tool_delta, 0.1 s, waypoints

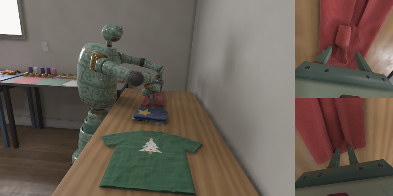R 65 470 1374, 29 96 -2, 95 -29 -7, 24. L 99 464 1684, -12 99 0, -99 -12 6, 73. Base. Camera 501, 1 30 95, 100 -5 0

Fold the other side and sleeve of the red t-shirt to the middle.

R499492498509500500500 L500518504500500500500 B500500500
